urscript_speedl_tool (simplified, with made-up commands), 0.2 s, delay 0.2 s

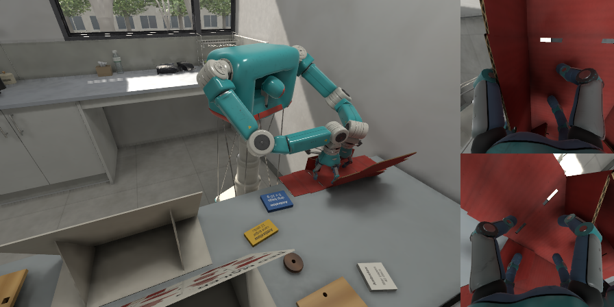R 418 593 701, 9 99 4, 94 -10 32, 84, tips 0 -49 123, 49 0 123, 0 49 123, -48 0 124. L 504 609 809, -5 97 24, 91 15 -40, 79, tips 0 47 123, 48 0 123, 0 -46 123, -34 0 122. Base. Camera 630, 0 57 82, 100 0 0

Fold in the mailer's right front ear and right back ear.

right: speedl(in_tool([0.011, -0.008, -0.001, 0.00, 0.00, 0.00]), a=5)
right: rq_move(179)
right: set_thumb([0.000, 0.009, -0.002])
right: set_index([0.001, 0.000, -0.005])
right: set_middle([0.000, 0.003, -0.002])
right: set_ring([-0.002, 0.000, -0.003])
left: speedl(in_tool([0.000, 0.000, 0.000, 0.00, 0.00, 0.00]), a=5)
left: rq_move(100)
left: set_thumb([0.000, 0.000, 0.000])
left: set_index([0.000, 0.000, 0.000])
left: set_middle([0.000, 0.000, 0.000])
left: set_ring([0.000, 0.000, 0.000])
set_base([0.000, 0.000, 0.00])
